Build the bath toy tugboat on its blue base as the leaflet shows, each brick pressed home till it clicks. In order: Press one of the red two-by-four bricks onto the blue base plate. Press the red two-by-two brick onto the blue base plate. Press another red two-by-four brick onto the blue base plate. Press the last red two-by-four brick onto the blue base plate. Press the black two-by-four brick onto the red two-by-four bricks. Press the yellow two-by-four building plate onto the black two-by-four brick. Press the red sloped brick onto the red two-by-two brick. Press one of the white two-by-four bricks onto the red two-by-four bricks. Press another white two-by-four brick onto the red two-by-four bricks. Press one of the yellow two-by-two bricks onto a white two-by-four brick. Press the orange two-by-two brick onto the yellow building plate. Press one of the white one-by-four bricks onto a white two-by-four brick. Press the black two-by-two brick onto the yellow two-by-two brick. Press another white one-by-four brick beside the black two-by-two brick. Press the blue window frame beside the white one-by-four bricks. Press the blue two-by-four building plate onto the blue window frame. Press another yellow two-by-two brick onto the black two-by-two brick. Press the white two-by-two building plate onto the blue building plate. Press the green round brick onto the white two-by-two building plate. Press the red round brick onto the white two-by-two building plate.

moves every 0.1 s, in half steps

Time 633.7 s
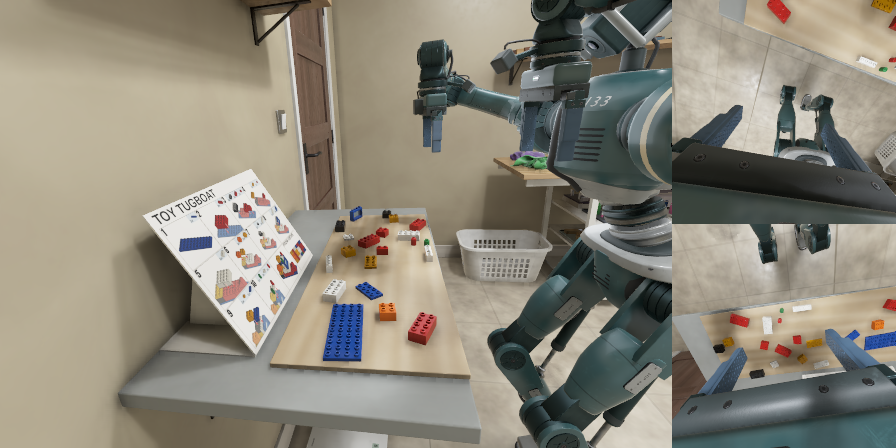C519 R558530470501600500493500400110e588493537 L583525389500600501507499600110e620469324

hold
B501501500
B503505500
B507511500
B510516500
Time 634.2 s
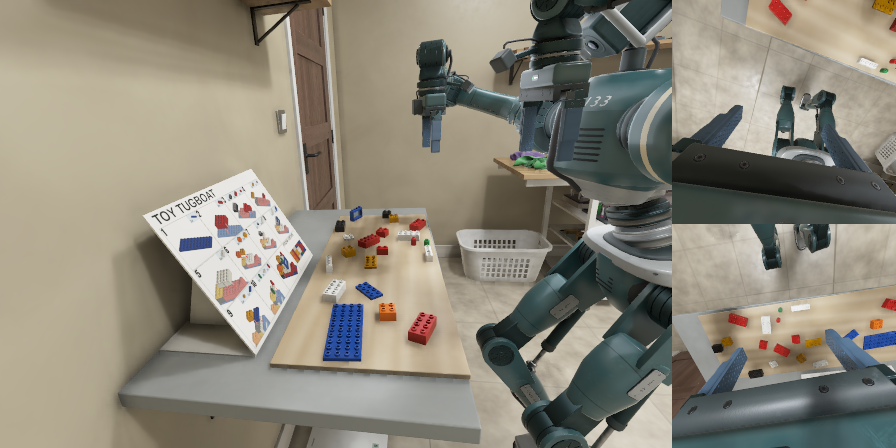C519 R557530468500600500493500400110e587493535 L582525387500600501507499600110e619469322

B514521500
B516526500
B519529500
B521532500
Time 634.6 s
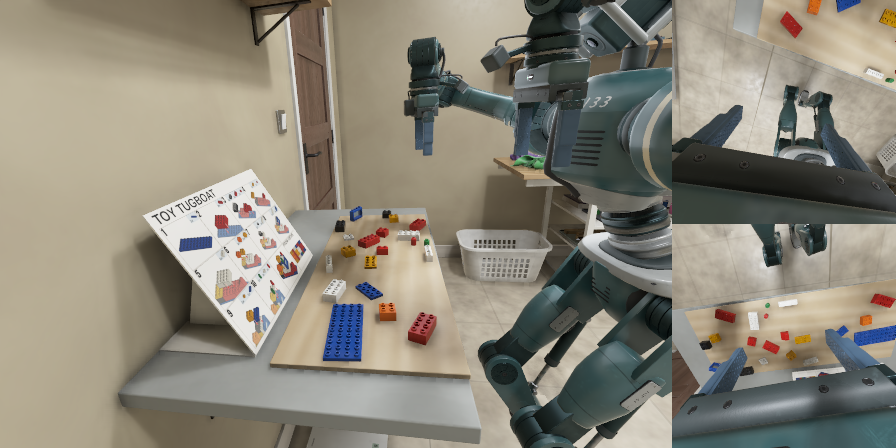C519 R549530458500600500493500400110e579493525 L574525377500600501507499600110e611469312

B522534500
B523536500
B523536500
B523536500
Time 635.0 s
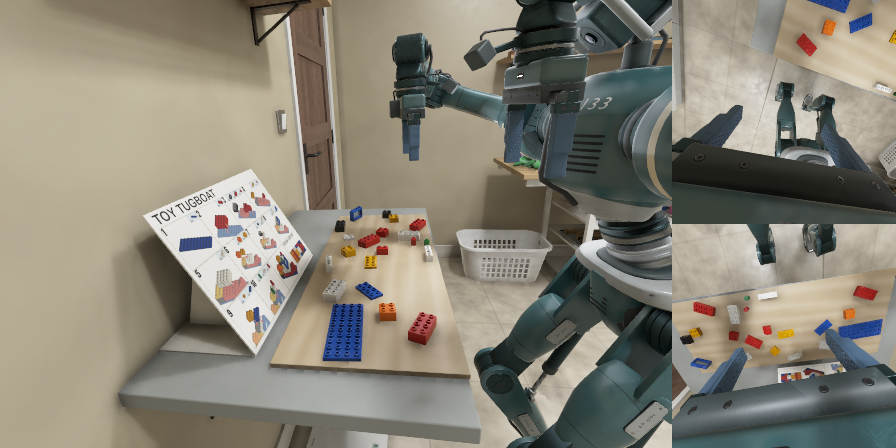C519 R538530443501600500493500400110e568493510 L563525362500600501507499600110e600469297

B523536500
B522534500
B520532500
B518529500
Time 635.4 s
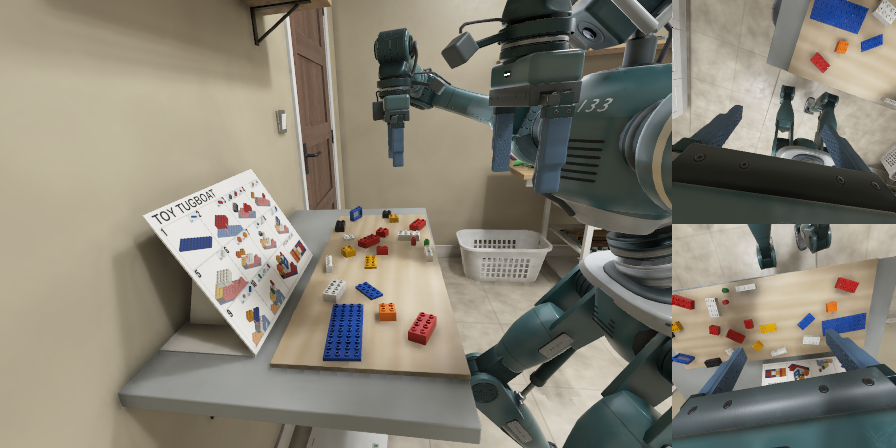C519 R528531429501600500493500400110e558493496 L552525348500600501507499600110e590469283

B516525500
B513521501
B510516501
B507511500
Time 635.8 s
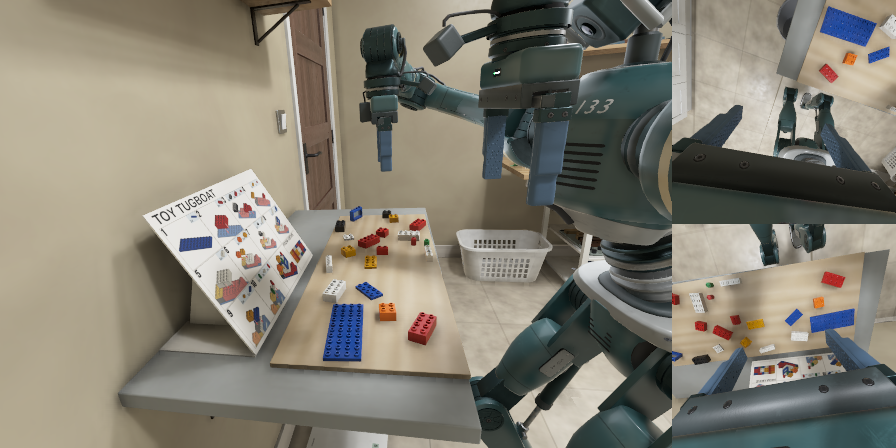C519 R521531420501600500493500400110e551493487 L546525339500600501507499600110e583469274

hold
hold
hold
hold
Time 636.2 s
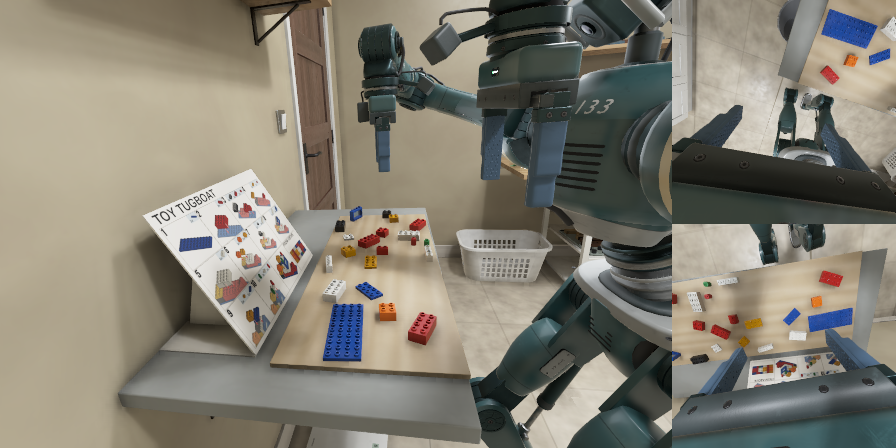C519 R521530419501600500493500400110e550493486 L545525338500600501507499600110e582469273

hold
hold
L500500498
L499500494500498500500
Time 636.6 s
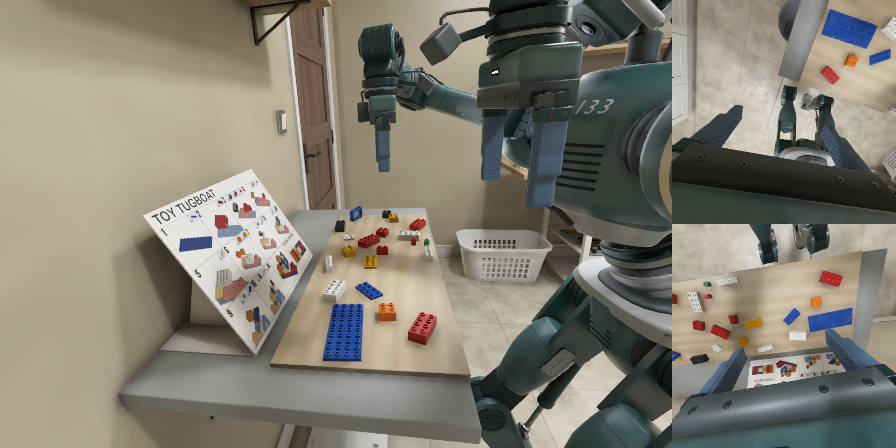C519 R520530419501600500493500400110e550493486 L545525338500600501507499600110e582469273

L495500487500496502500
L491500482501494504500e516506490
L490502476501492504500e522506488
L488502470503492503500e525510484
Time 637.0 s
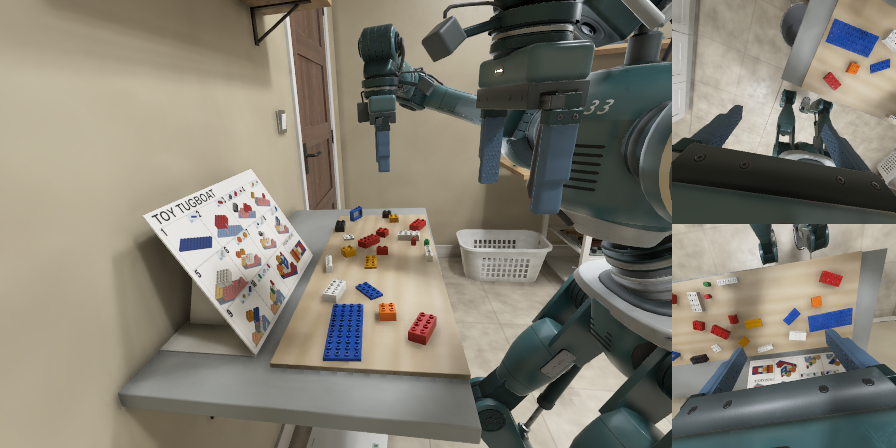C519 R520530419501600500493500400110e550494486 L543525333498600502502498600110e585470271

L489504462503490503500e526516479
L488506458503488503500e530518478
L489508455503488505500e532522478
L489510453503488505500e533528475
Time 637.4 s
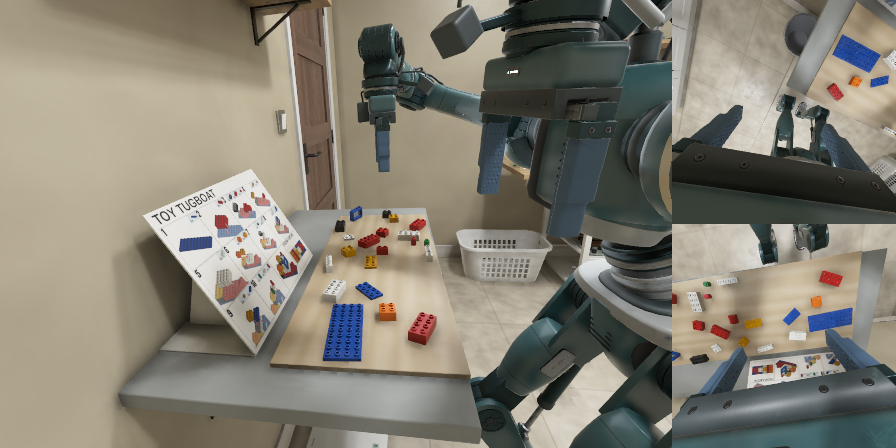C519 R520530419501600500493500400110e550493486 L540526324494600505493495600110e592475266

L490516451505488505500e533532475
L490520451507490502500e531538474
L492524452507490502500e528542472
L493530454507490502500e524548473
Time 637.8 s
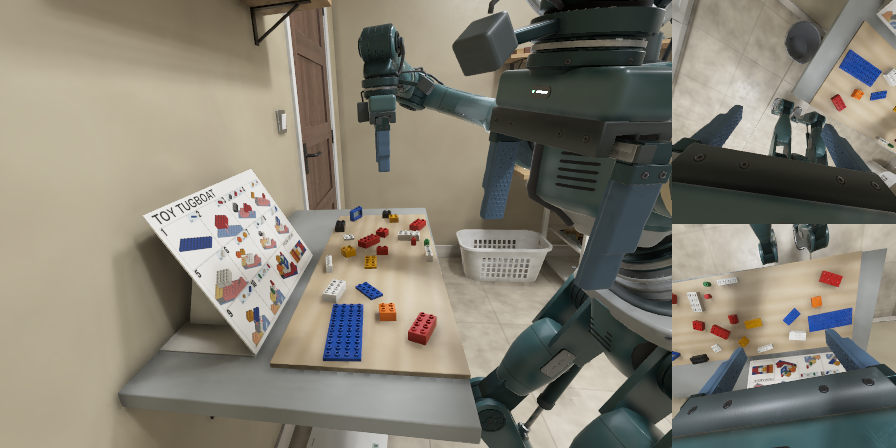C519 R520530419501600500493500400110e550493486 L538531314491599510486489598110e598483260

L494534460509494502500e520554474
L496540466508496500500e517554477
L495544472508498500500e510556481
L496548483508502498500e505558480
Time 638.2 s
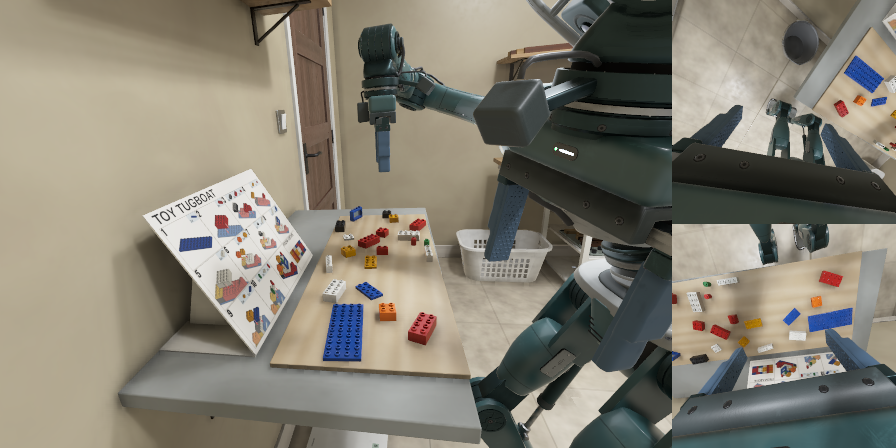C519 R520531419501600500493500400110e550494486 L537540307491598517484482597110e602495255

L494552491508506498500e492558485
L492554500508508498500e488560486
L492554508508510498500e483560490
L492554516506514499500e474556494
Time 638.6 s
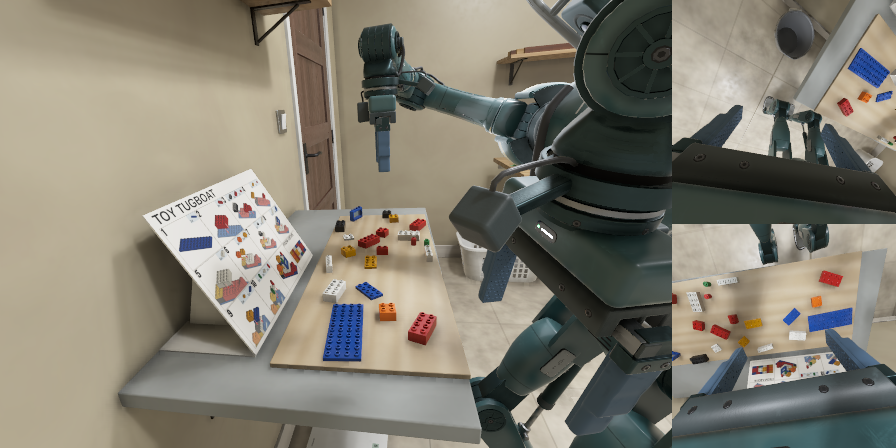C519 R520531419501600500493500400110e550493486 L535551308494597524490476597110e600508252

L491552523503518497500e466550496
L491550529501520498500e459546502
L490546533500520500500e456544505
L490542535498522500500e452540506
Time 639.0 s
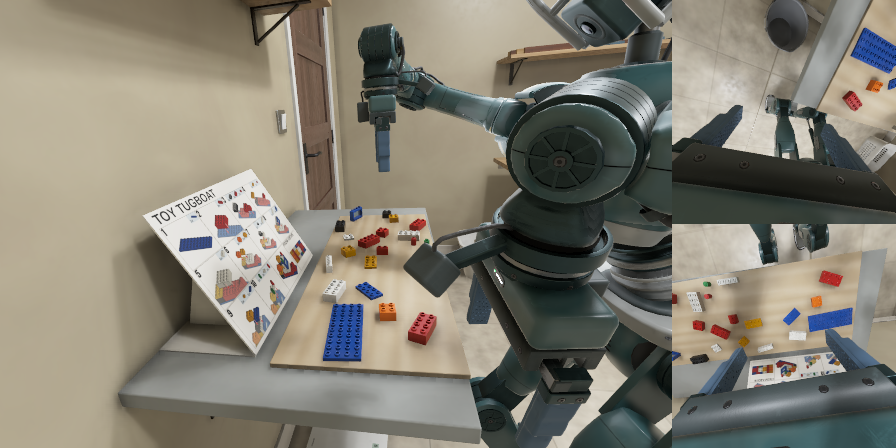C519 R520530419501600500493500400110e550493486 L533562315498597525505475597110e591519252

L492538535496524501500e450530508
L492534535492526502500e451514510
L494532532492524502500e453506511
L495530530490524500500e453502511
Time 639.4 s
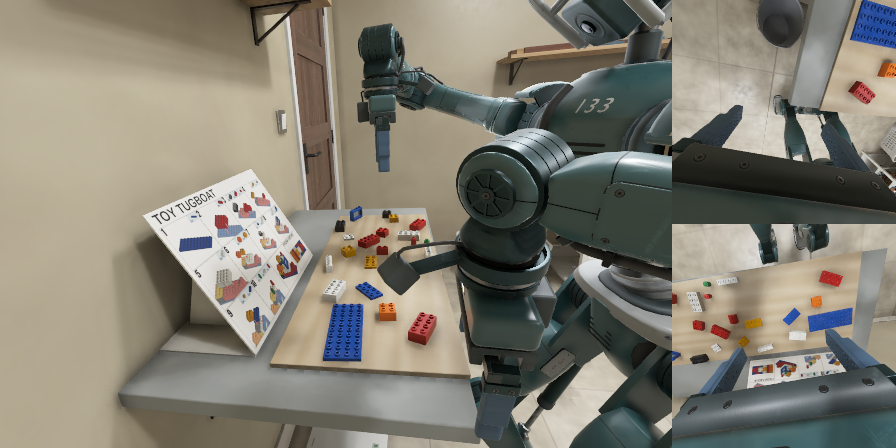C519 R520531419501600500493500400110e550493486 L531569322501598520523481595110e581523254

L494526524490524500500e456502513
L493522522488522503500e458500514
L496520517488520503500e464494513
L497516513488518503500e466490514
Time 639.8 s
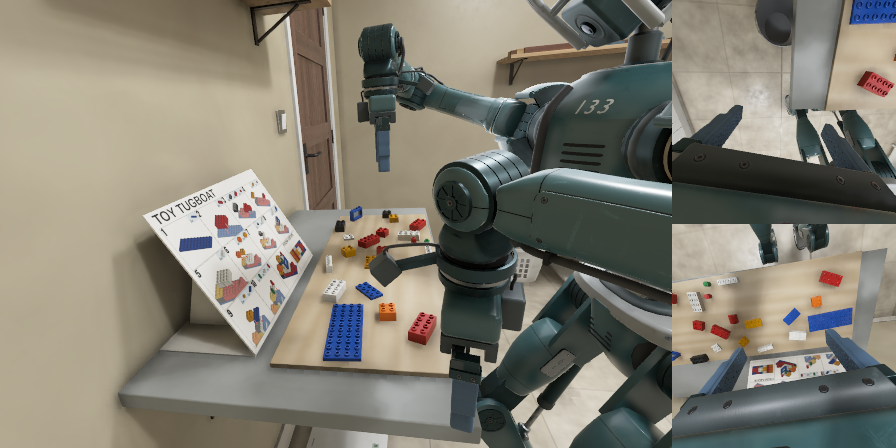C519 R520530419501600500493500400110e550493486 L530574326502599510539490592110e572523257

L494512510490516502500e470488513
L496512507490514502500e474490512
L495510505490514502500e478492510
L497506503492512502500e483492508
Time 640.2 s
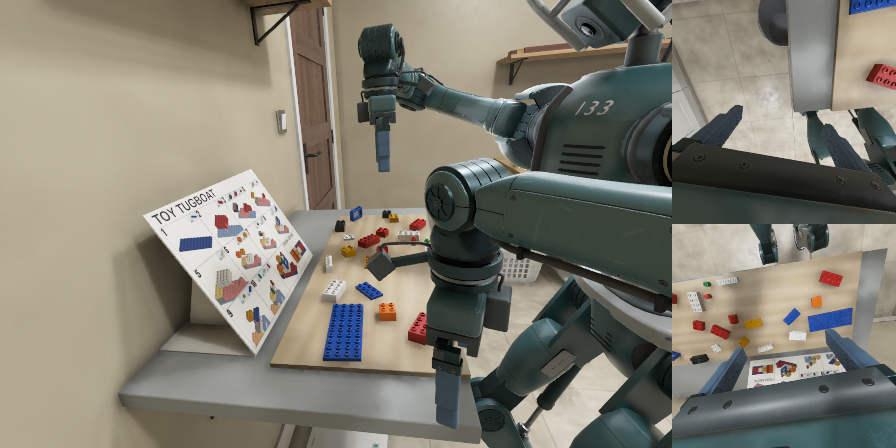C519 R520531419501600500493500400110e550494486 L529576328501600503549497587110e566521260

L498504500494508501500
L498504500496504501500
L500504502498502500500
hold
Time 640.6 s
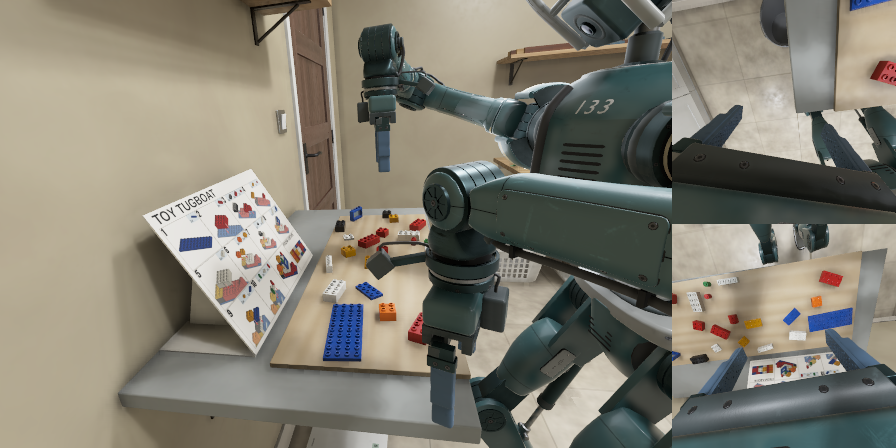C519 R520531419501600500493500400110e550493486 L529577328500600500551500586110e564520261

L500500500
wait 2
R505500511500502500465
R511500526500504500500
R521506551500508500500
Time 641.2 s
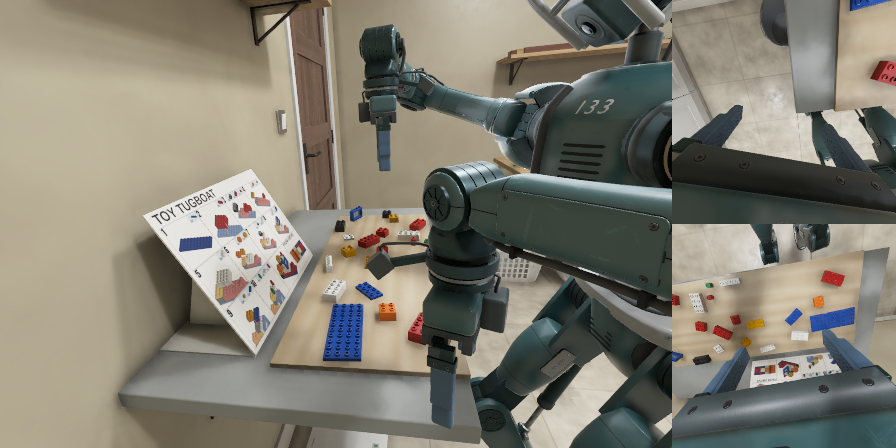C519 R521531422501600500492500400098e552494488 L529577328500600500551500586110e564520261

R530516573500512500500
R541536599500516500500
R548554620500520500500e595548594
R554574629500522500500e617556593
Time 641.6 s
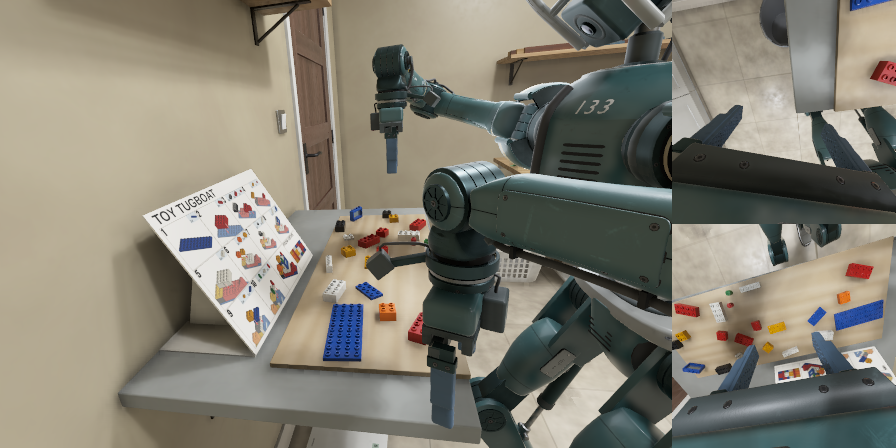C519 R530538442500600500480500402075e567501505 L529577328500600500551499586110e564520261

R555588631500522500500e633562581
R555596633501522498500e644566566
R556600635502522500500e653558545
R556600637502522500500
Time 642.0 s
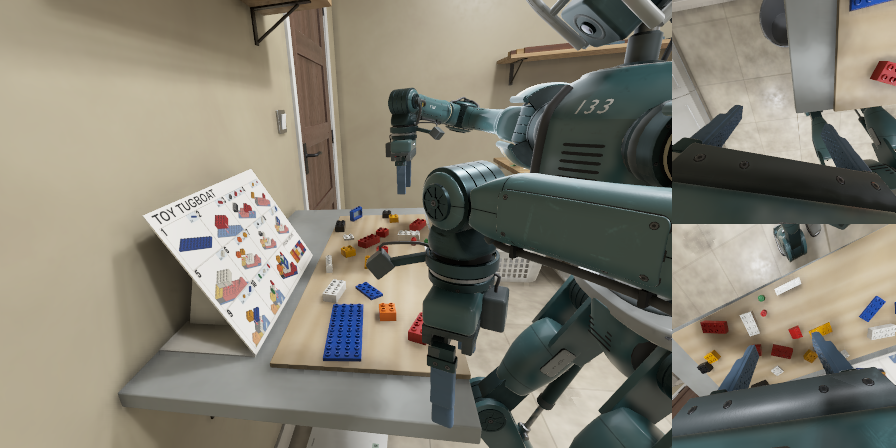C519 R541558470500600500465500407075e598515519 L529577328500600500551499586110e564520261

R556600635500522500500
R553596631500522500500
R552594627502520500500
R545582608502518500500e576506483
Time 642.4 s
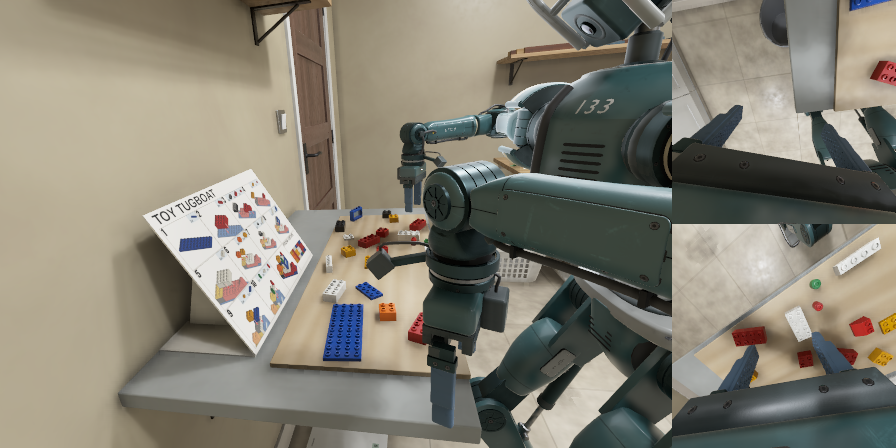C519 R553579499500600500450500413075e626520519 L529577328500600500551499586110e564520261

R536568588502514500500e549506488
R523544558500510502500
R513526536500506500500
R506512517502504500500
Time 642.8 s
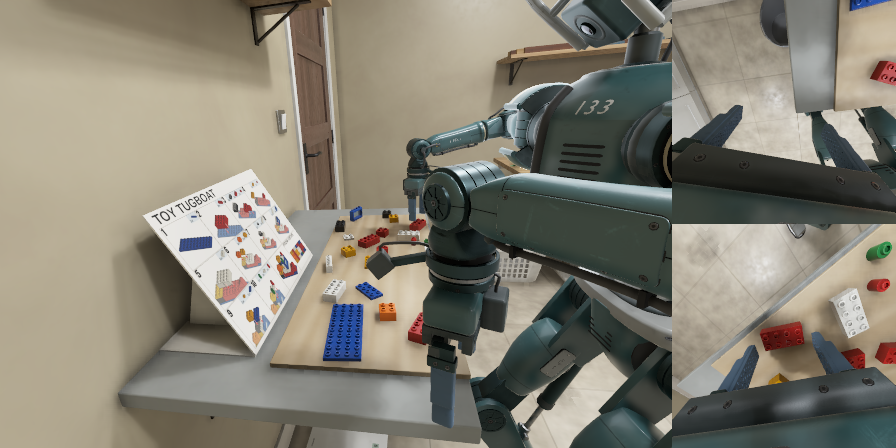C519 R559590513500600500444500417075e633521517 L529577328500600500551500586110e564520261

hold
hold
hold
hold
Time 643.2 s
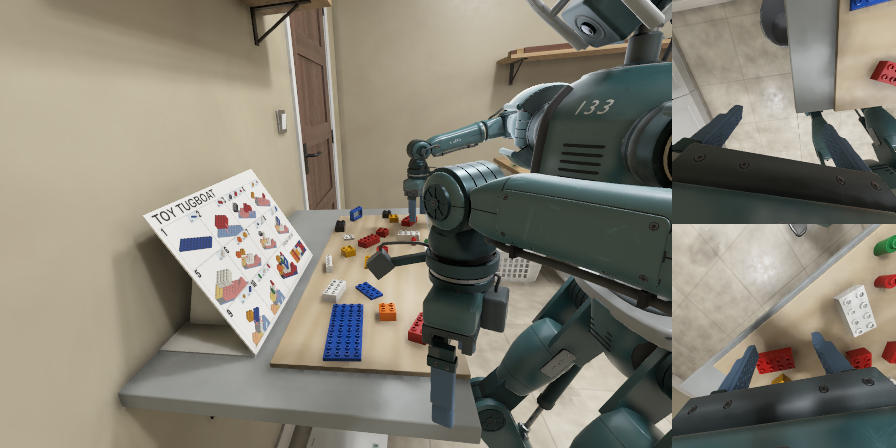C519 R559590513500600500443501418075e633520517 L529577328500600500551500586110e564520261

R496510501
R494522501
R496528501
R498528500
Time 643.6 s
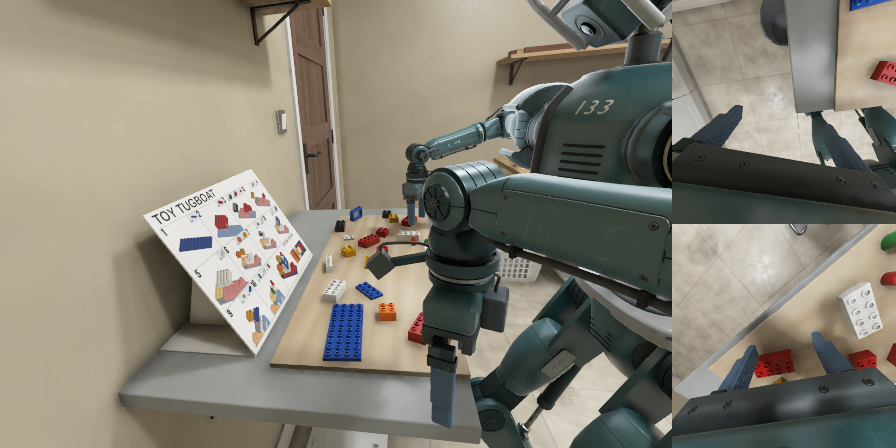C519 R559594514500600500443501418075e631520517 L529577328500600500551500586110e564520261

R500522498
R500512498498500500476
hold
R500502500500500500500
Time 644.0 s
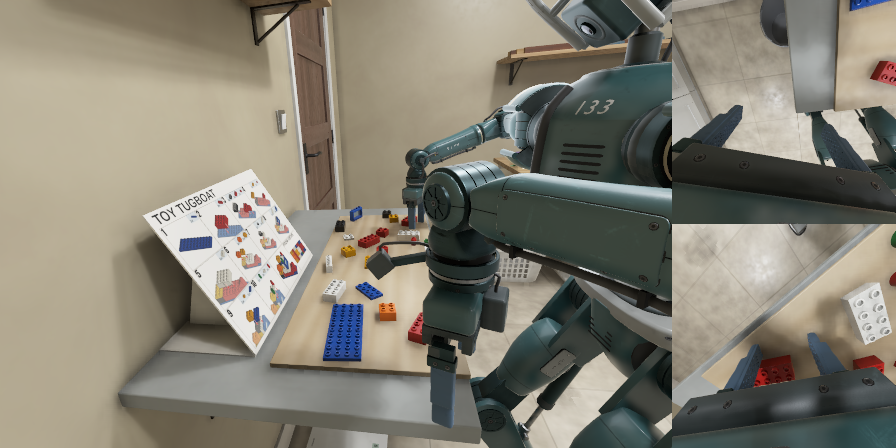C519 R559597513500600500443500418060e630520518 L529577328500600500551500586110e564520261

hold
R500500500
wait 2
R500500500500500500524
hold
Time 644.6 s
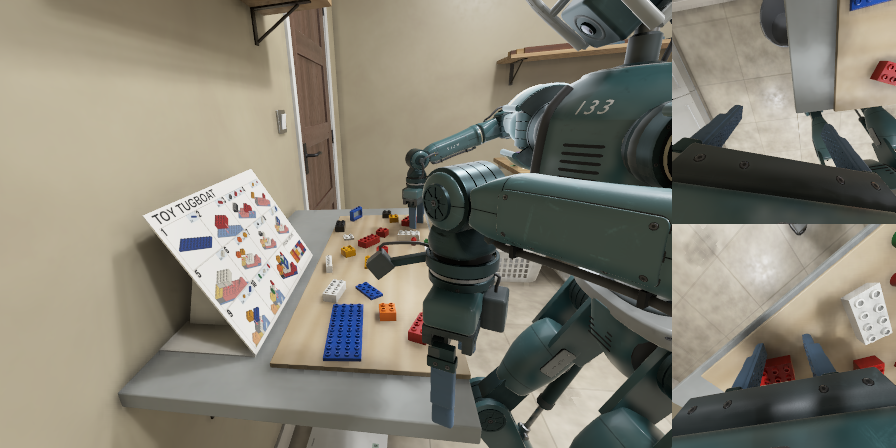C519 R559598513500600500443500418054e630520518 L529577328500600500551500586110e564520261

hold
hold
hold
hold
